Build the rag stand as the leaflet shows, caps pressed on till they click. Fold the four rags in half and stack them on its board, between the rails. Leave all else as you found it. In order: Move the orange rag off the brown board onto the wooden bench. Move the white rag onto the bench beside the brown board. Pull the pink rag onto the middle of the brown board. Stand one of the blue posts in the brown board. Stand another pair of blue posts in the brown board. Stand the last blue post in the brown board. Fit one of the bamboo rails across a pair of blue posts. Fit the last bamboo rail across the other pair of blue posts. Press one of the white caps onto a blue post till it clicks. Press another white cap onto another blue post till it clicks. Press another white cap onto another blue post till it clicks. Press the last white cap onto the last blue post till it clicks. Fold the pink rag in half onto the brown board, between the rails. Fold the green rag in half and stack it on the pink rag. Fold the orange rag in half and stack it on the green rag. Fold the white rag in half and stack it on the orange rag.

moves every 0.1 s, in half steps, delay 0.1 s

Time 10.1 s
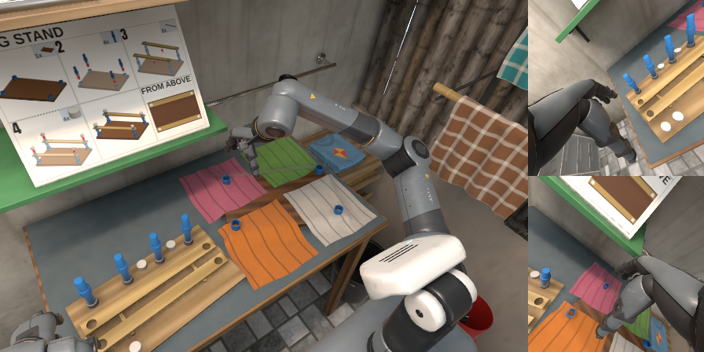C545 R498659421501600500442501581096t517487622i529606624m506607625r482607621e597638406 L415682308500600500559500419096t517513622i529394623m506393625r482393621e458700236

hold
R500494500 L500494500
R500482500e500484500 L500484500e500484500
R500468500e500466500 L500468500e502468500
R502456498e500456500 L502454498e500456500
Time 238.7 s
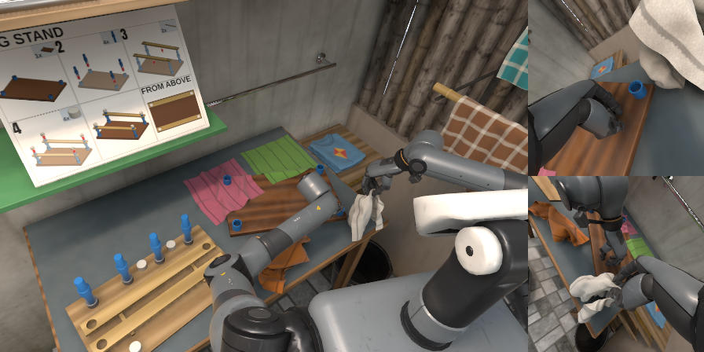C545 R599693426515599492414517548000t521550618i525565625m506546624r487548621e675630358 L562724436500600500455500411010t517466624i525440625m506440624r486440621e493679346

R502504506
hold
hold
Lt504501501
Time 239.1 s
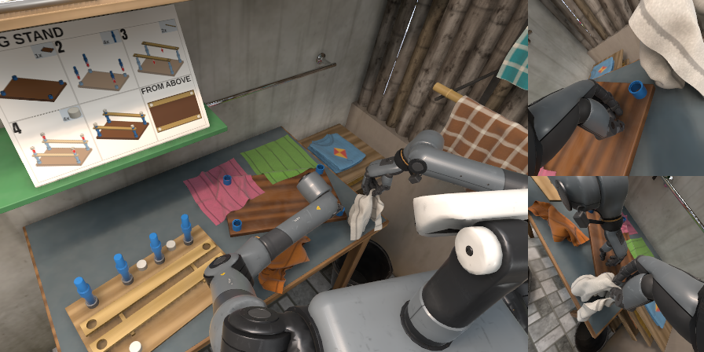C545 R599693426515599492414517548000t521550618i525565625m506546624r487548621e675630358 L562724436500600500455500411010t517466624i525440625m506440624r486440621e493679346

hold
Li500499500
hold
hold
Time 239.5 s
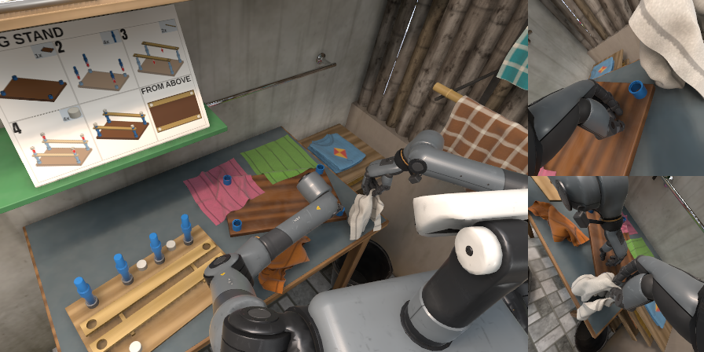C545 R599693426515599492414517548000t521550618i525565625m506546624r487548621e675630358 L562724436500600500455500411010t517466624i525440625m506440624r486440621e493679346

hold
Lt503502501
hold
hold
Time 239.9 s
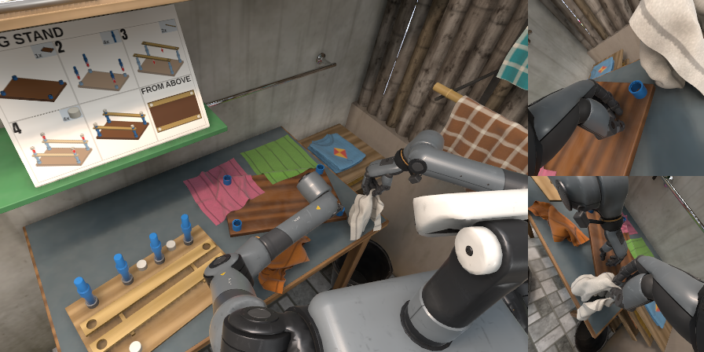C545 R599693426515599492414517548000t521550618i525565625m506546624r487548621e675630358 L562724436500600500455500411010t517466624i525440625m506440624r486440621e493679346

hold
hold
hold
hold
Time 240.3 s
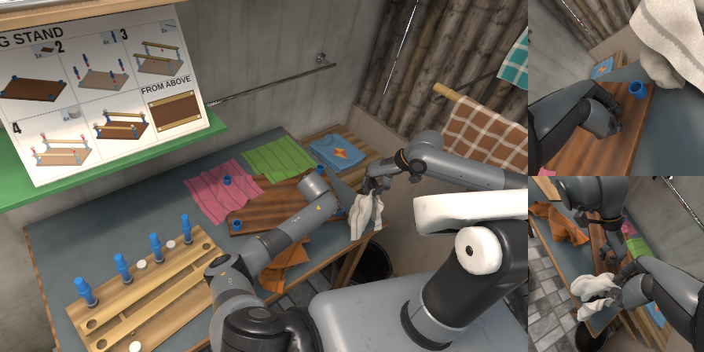C545 R599693426515599492414517548000t521550618i525565625m506546624r487548621e675630358 L562724436500600500455500411010t517466624i525440625m506440624r486440621e493679346

hold
L500504502t503503500
L500502500
L500490500i500501500
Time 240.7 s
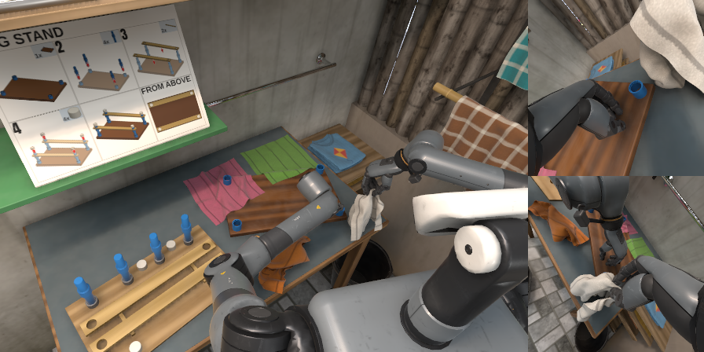C545 R599694427515598492414517548000t521550618i525565625m506546624r487548621e675630357 L562724436499600499455499411012t519468624i525440625m506440624r486440621e493679346

L498476496t499499500
L498478498t498498500
Lt497498500
hold
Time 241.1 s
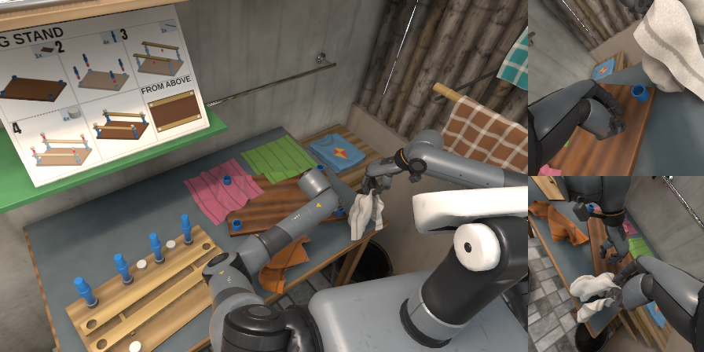C545 R599693427515598492414517548000t521550618i525565625m506546624r487548621e675630357 L562721436500600500455500411011t518468624i525440625m506440624r486440621e492679347

hold
hold
hold
hold
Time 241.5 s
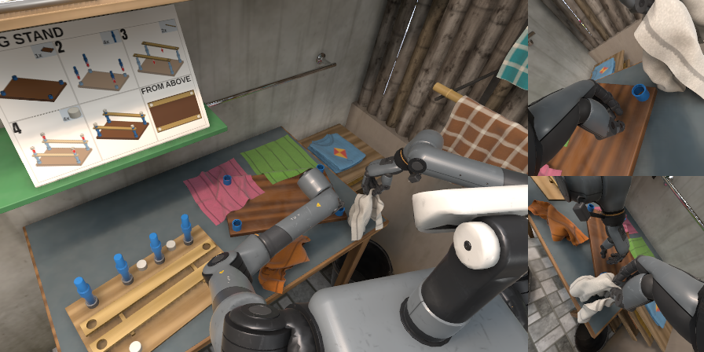C545 R599693427515598492414517548000t521550618i525565625m506546624r487548621e675630357 L562721436500600500455500411010t517467624i525440625m506440624r486440621e492679347

L500500500
hold
hold
hold
